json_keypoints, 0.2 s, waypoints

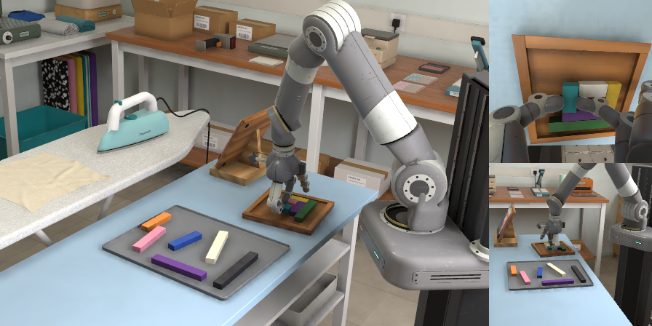R 288 -385 813, -7 -11 -99, -53 -84 14, 17, tips 0 -22 157, 30 116 164, 0 18 160, -30 110 168. Base. Camera 654 1381 1698, -13 -91 -39, -99 12 5
{"arm": {"points": [296.4, -371.3, 932.3, 297.2, -369.5, 810.9, 278.0, -400.3, 815.9], "thumb": [0.0, -22.1, 157.4], "index": [30.3, 116.3, 164.3], "middle": [0.0, 17.8, 159.8], "ring": [-30.3, 110.0, 167.6]}, "base": [0.0, 0.0, 0.000]}

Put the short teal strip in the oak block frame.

{"arm": {"points": [295.4, -371.5, 930.2, 295.3, -371.4, 809.1, 278.1, -398.9, 813.5], "thumb": [0.0, -20.5, 156.7], "index": [30.3, 116.5, 164.4], "middle": [0.0, 16.1, 158.3], "ring": [-30.3, 109.7, 167.8]}, "base": [0.3, 0.0, 0.000]}
